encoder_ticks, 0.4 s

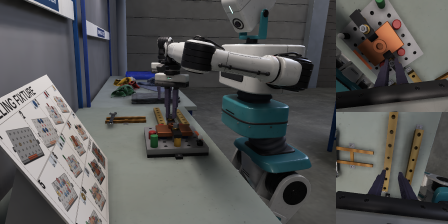R joints 97 71 -79 124 -78 103 -32, 352 -304 128, 0 0 -100, -100 7 0, 39. L joints 99 4 -88 96 -81 92 -31, 367 -54 101, 0 0 -100, 84 -54 0, 17. Torso joints 332. Base. Camera 575 950 372, -18 -95 -25, -98 19 2
3147,2861,1152,3462,1156,3222,1686,39,3174,2098,1049,3139,1128,3096,1700,17,332,0,0,2048

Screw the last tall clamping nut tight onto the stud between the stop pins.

3147,2861,1152,3462,1156,3222,1686,39,3153,2100,1071,3142,1108,3116,1226,0,332,0,0,2048
